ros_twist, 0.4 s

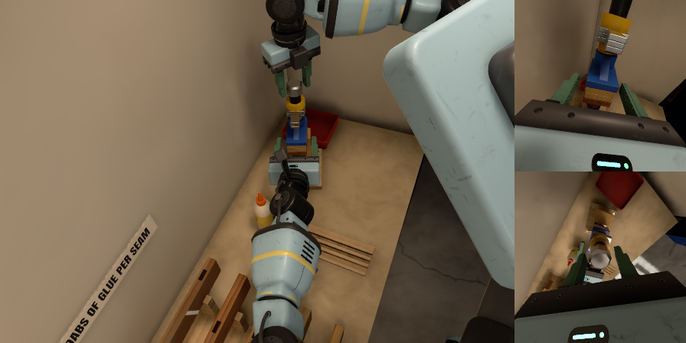R 641 -234 318, -1 -1 -100, -48 -88 1, 50. L 616 -191 183, 50 -85 -14, -86 -51 1, 74. Base. Camera 238 327 903, 45 -43 -78, -80 -58 -13

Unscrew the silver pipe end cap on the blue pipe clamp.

right_twist: {linear: {x: 0.001, y: 0.000, z: -0.002}, angular: {x: -0.02, y: -0.02, z: -2.15}}
right_gripper: {position: 0.050}
left_twist: {linear: {x: 0.047, y: -0.072, z: -0.019}, angular: {x: -0.26, y: -0.15, z: 0.00}}
left_gripper: {position: 0.074}
cmd_vel: {linear: {x: 0.000, y: 0.000}, angular: {z: 0.000}}
